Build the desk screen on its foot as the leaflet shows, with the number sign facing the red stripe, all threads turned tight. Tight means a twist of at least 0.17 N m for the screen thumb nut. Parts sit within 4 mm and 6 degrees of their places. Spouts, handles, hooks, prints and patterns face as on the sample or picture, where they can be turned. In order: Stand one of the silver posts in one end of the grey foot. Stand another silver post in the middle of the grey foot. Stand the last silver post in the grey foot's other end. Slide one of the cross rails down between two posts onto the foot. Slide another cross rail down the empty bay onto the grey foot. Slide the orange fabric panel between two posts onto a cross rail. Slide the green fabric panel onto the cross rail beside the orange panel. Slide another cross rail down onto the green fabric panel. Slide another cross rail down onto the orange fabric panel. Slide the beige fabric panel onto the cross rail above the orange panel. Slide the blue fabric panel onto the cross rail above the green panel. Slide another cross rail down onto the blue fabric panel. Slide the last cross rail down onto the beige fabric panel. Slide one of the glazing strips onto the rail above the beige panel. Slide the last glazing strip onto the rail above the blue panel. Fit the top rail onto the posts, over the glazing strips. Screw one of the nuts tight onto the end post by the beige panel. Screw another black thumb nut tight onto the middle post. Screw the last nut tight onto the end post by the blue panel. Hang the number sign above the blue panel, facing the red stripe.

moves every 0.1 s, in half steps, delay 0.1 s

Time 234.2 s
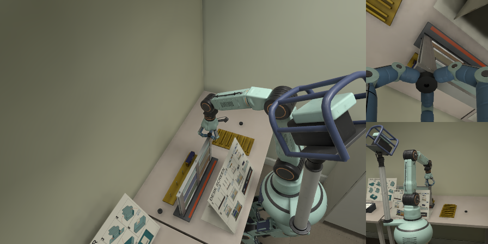C546 R522754466499600500453500412021t500481631i517509631m485510631e586655420

R500500503500602500500
R500500503499610502500
R500500503499610502500
R500500503498610499500i490495494
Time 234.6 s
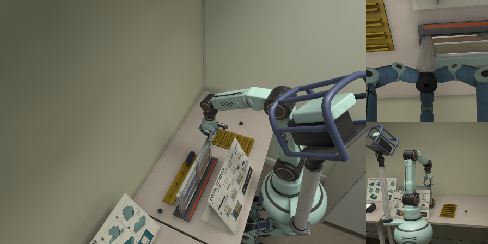C546 R522754466499600500405499468021t500481631i517509631m484509631e586655420

R500500503498608499500
R500500503500610500500
R502498501500612500500
R502498501500608500500
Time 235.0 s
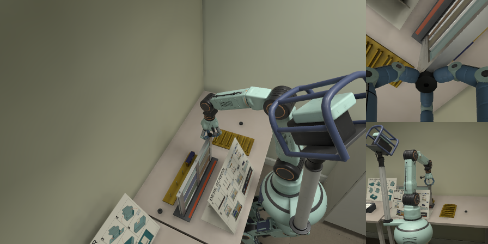C546 R522754467499600500412499547021t500481631i517509631m485509631e585656420

R502500501500608500500
R502500501500608500500
R502500501500608500500
R500498500500610500500
